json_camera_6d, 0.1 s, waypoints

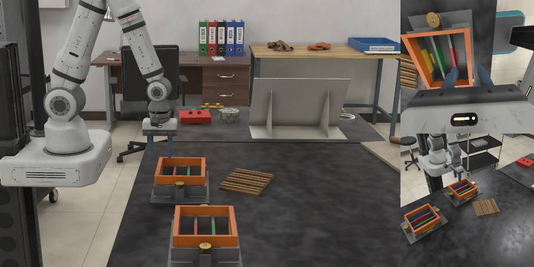R -132 69 1725, -1 94 34, -100 -1 1, 48. Base. Camera 719, 1 -95 -31
{"arm": {"position": [-0.132, 0.069, 1.725], "rotation": [-0.014, 0.342, -0.940, -1.000, -0.011, 0.010], "gripper": 0.048}, "base": [0.000, 0.000, 0.000]}

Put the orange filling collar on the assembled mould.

{"arm": {"position": [-0.127, 0.014, 1.705], "rotation": [-0.014, 0.306, -0.952, -1.000, -0.015, 0.010], "gripper": 0.106}, "base": [0.000, 0.000, 0.000]}
